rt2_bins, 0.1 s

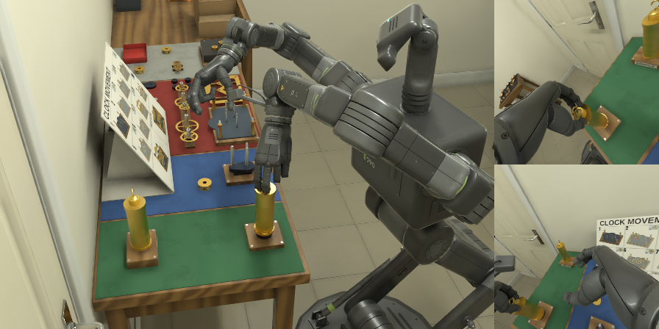R 414 -262 263, 15 75 -64, 98 -19 0, 62, tips 15 8 125, 24 85 126, 7 85 125, -10 40 66, -21 39 59. L 376 -45 177, 0 0 -100, -59 -81 0, 21, tips 15 -28 124, 24 -64 125, 6 -63 125, -10 -40 66, -21 -39 60. Base. Camera 795 825 969, -31 -73 -61, -92 40 0

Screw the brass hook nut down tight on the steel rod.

0 128 128 128 128 128 128 89 128 128 128 128 128 128 128 128 128 128 128 128 128 128 128 128 128 128 127 128 109 233 129 121 126 127 130 127 128 130 127 128 128 127 128 128 127 128 128 128
